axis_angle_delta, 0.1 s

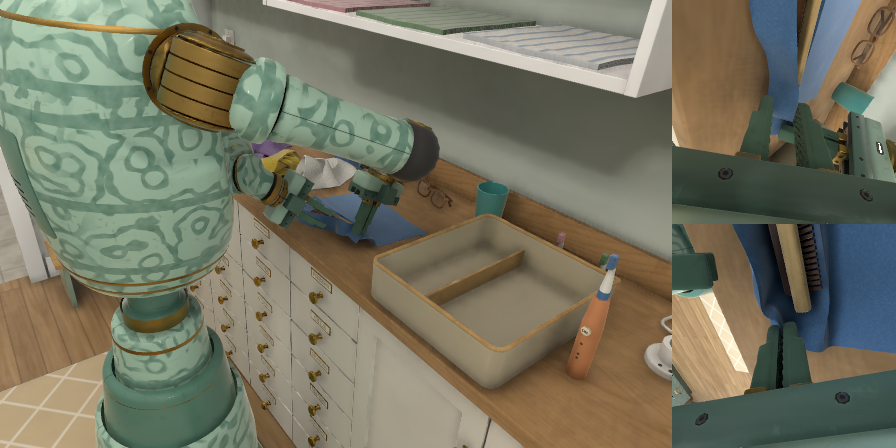R 420 -103 40, -42 1 -91, 91 0 -42, 2. L 371 -37 52, 78 -22 -59, 60 -1 80, 20. Base. Camera -200 -851 600, 52 70 -49, 81 -58 3

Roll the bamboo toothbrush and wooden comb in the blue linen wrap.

right position: 0.0 0.0 -0.6; gripper: 0.1
left position: 0.2 3.4 0.8; rotation: 0.20 0.96 0.21 6.3; gripper: 3.0
base: 0.0 0.0 0.0
